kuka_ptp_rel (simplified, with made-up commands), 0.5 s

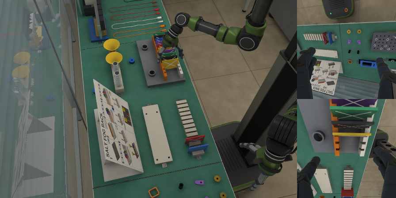R joints 47 -9 99 38 -71 130, 376 -414 152, 1 19 -98, -100 -2 -1, 118, tips 0 -68 146, 12 67 147, -12 67 147. L joints 24 -8 139 -16 -107 -132, 367 339 372, 11 -26 -96, 24 94 -23, 126, tips 0 75 145, 12 -74 147, -12 -74 147. Torso joints 842. Base. Camera 807 560 1299, -17 -54 -83, -95 30 0

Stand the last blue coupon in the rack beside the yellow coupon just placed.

R: PTP_REL {A1 -15.76, A2 1.38, A3 -1.86, A4 5.00, A5 -8.26, A6 -16.30}
R: GRIP(117.8)
